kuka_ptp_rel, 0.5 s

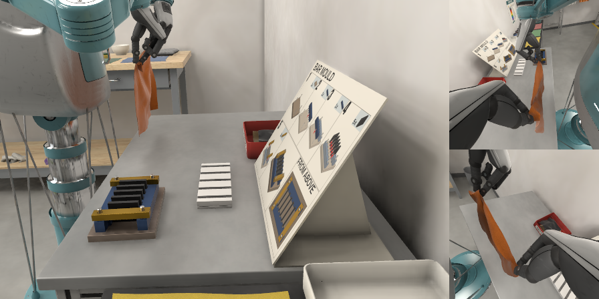R joints 66 43 -58 140 77 -100 69, 290 -118 264, -44 0 -90, 83 37 -41, 0, tips 16 36 124, 17 50 125, 6 45 63. L joints 88 49 -81 133 94 -68 38, 290 87 283, -44 0 -90, -56 78 27, 0, tips 16 -40 125, 16 -53 126, 6 -45 63. Torso joints 372. Base. Camera 508 -1170 383, 0 94 -34, 100 -1 -3

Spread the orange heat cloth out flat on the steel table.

R: PTP_REL {A1 -1.65, A2 0.39, A3 -1.38, A4 0.66, A5 -3.07, A6 0.86, A7 0.20}
L: PTP_REL {A1 -1.58, A2 0.38, A3 -1.00, A4 0.25, A5 -2.07, A6 0.95, A7 -0.37}
